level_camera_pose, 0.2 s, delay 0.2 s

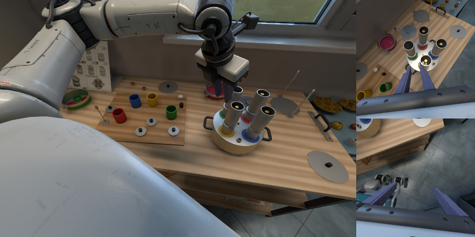R 400 254 -123, 0 100 0, 81 0 -59, 128. L 153 288 357, 35 90 26, 60 0 -80, 30. Base. Head 36 49. Camera 559, 0 75 66, 100 0 0
R600563219500600500581500441128 L538572339535590526560500420030 B500500500 E500500

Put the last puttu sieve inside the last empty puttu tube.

L512573344533590528564500423030
